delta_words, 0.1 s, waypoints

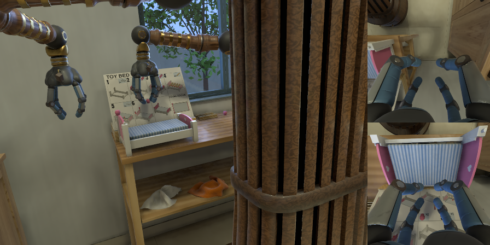R -185 184 1153, -1 100 0, -91 -1 42, 44, tips 0 -32 179, 32 0 179, 0 32 179, -32 0 179. L -459 180 948, 0 100 0, -42 0 -91, 61, tips 0 40 178, 40 0 179, 0 -41 179, -40 0 178. Base. Camera 1144, -2 26 97, 100 8 0

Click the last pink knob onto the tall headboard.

R right 43 down 4 away 15 tipright 1 close 1t500501500i499499500m500500500r499500500 L right 0 tipaway 0 open 1i501501501m500501499r500500500 B500500500
